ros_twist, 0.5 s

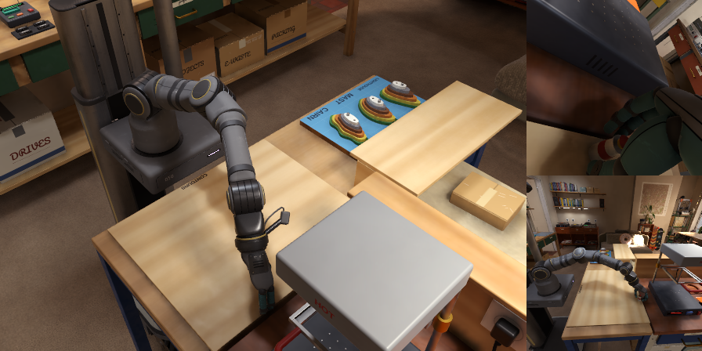R 683 -134 32, 0 0 -100, 86 -51 0, 31, tips 13 17 104, 18 61 105, 3 61 105. Base. Camera 1122 -500 916, -55 47 -69, 66 75 -2

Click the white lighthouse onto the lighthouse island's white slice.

twist: {linear: {x: -0.001, y: 0.001, z: -0.007}, angular: {x: 0.00, y: 0.00, z: 0.00}}
gripper: {position: 0.010}
thumb: {thumb_x: 0.000, thumb_y: 0.015, thumb_z: 0.000}
index: {index_x: 0.000, index_y: -0.019, index_z: 0.000}
middle: {middle_x: 0.001, middle_y: -0.019, middle_z: 0.000}
cmd_vel: {linear: {x: 0.000, y: 0.000}, angular: {z: 0.000}}
